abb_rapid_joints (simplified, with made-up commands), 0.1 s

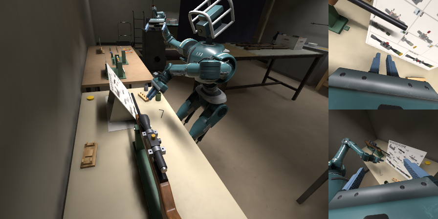R joints 75 84 -24 121 -47 65 -4, 343 -219 472, 46 81 -36, 85 -52 -8, 110. L joints 110 41 -115 128 -126 73 107, 471 145 150, 63 3 -78, 17 -98 10, 18. Torso joints 333. Base. Camera 699 972 629, -31 -77 -55, -94 33 7
T_ROB_R: MoveAbsJ [75.5,83.8,-24.3,121.0,-46.9,65.1,-4.3], v10, fine, tool0;
T_ROB_R: g_MoveTo 110.0;
T_ROB_L: MoveAbsJ [110.3,41.0,-115.4,127.6,-125.6,72.6,107.1], v10, fine, tool0;
T_ROB_L: g_MoveTo 17.6;
Set_torso [332.7];
Set_base [0.0,0.0,0.0];

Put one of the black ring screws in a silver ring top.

T_ROB_R: MoveAbsJ [75.5,83.7,-24.3,120.9,-46.9,65.3,-4.2], v10, fine, tool0;
T_ROB_L: MoveAbsJ [107.4,35.0,-116.3,129.5,-132.4,70.9,109.3], v400, fine, tool0;
